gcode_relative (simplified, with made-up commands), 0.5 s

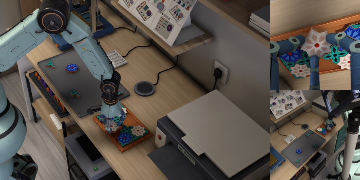R 378 -252 56, 1 2 -100, 70 72 2, 44, tips 0 -28 146, 28 14 147, -27 15 147. Base. Camera -239 -1265 1372, 43 59 -68, 82 -57 3

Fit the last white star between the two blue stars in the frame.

G91 G1 X0.7 Y-1.6 Z-3.8 A0.0 B0.1 C-0.2 S29.3
